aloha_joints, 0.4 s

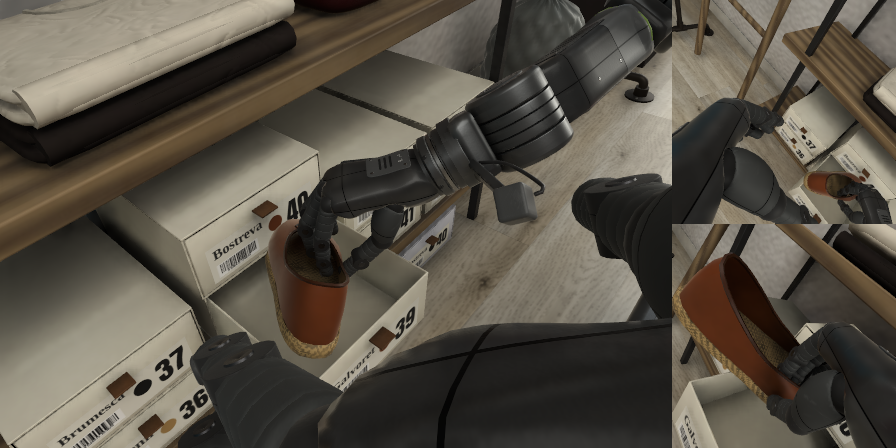R joints 38 19 -46 89 157 50 -113, 618 -100 287, 36 6 -93, 93 -8 36, 6, tips 15 33 124, 21 52 125, 4 55 125, -13 62 121, -28 52 109. L joints 43 15 4 115 44 -89 56, 590 162 548, 9 -81 -58, -94 -27 23, 96, tips 15 12 123, 21 -106 124, 4 -106 125, -13 -107 122, -28 -104 102. Torso joints 74. Camera 613 249 654, 0 -74 -67, -100 5 -6
[0.749, 0.259, 0.072, 2.008, 0.771, -1.555, 0.975, 1.00, 0.015, 0.012, 0.123, 0.021, -0.106, 0.124, 0.004, -0.106, 0.125, -0.013, -0.107, 0.122, -0.028, -0.104, 0.102, 0.669, 0.328, -0.799, 1.559, 2.737, 0.878, -1.966, 0.07, 0.015, 0.033, 0.124, 0.021, 0.052, 0.125, 0.004, 0.055, 0.125, -0.013, 0.062, 0.121, -0.028, 0.052, 0.109, 0.074]

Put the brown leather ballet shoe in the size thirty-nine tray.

[0.749, 0.259, 0.072, 2.008, 0.771, -1.555, 0.975, 1.00, 0.015, 0.012, 0.123, 0.021, -0.106, 0.124, 0.004, -0.106, 0.125, -0.013, -0.107, 0.122, -0.028, -0.104, 0.102, 0.647, 0.328, -0.776, 1.449, 2.733, 0.749, -1.882, 0.00, 0.016, 0.050, 0.118, 0.020, 0.044, 0.122, 0.005, 0.050, 0.122, -0.012, 0.060, 0.121, -0.027, 0.052, 0.109, 0.074]
